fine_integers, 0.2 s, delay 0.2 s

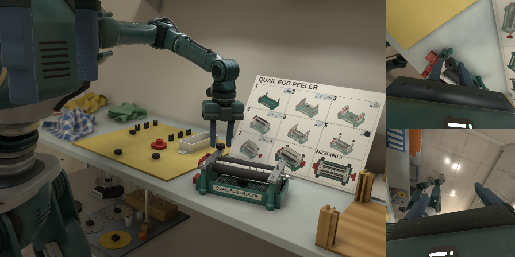R 303 -373 1243, 0 0 -100, 0 -100 0, 110. L 411 330 956, 0 0 -100, 96 30 0, 35. Base. Camera 481 -707 1304, -14 95 -28, 99 16 4
30316,-37280,124293,31397,-3,-12,11000,41084,33030,95616,18622,25279,58,3545,0,0,0

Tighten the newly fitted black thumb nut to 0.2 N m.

30316,-37270,124293,31398,-2,-10,11000,41097,33078,95731,14751,27649,57,3545,18,6,-3
